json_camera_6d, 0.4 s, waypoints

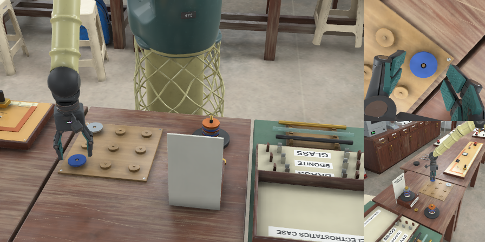R -318 85 1441, 0 83 56, -98 11 -16, 72. Base. Camera 935, 0 -83 -56
{"arm": {"position": [-0.318, 0.085, 1.441], "rotation": [0.194, 0.545, -0.816, -0.981, 0.110, -0.160], "gripper": 0.072}, "base": [0.000, 0.000, 0.000]}

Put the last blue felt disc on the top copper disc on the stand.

{"arm": {"position": [-0.317, 0.107, 1.455], "rotation": [0.194, 0.545, -0.816, -0.981, 0.109, -0.160], "gripper": 0.072}, "base": [0.000, 0.000, 0.000]}
